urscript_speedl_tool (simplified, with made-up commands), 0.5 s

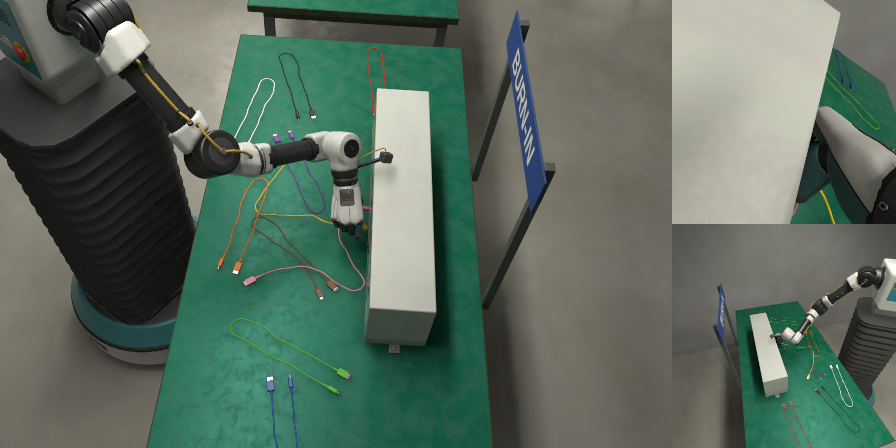R 97 1304 897, 18 98 0, -2 0 -100, 1, tips 18 34 106, 19 55 108, 7 46 63, -10 43 56, -22 42 51. Base. Camera 1344, 3 82 57, 100 -3 0

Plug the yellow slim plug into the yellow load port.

speedl(in_tool([0.000, 0.001, 0.008, -0.01, 0.25, -0.02]), a=5)
rq_move(255)
set_thumb([0.000, 0.000, 0.000])
set_index([0.000, 0.000, 0.000])
set_middle([0.000, 0.000, 0.000])
set_ring([0.000, 0.000, 0.000])
set_little([0.000, 0.000, 0.000])
set_base([0.000, 0.000, 0.000])
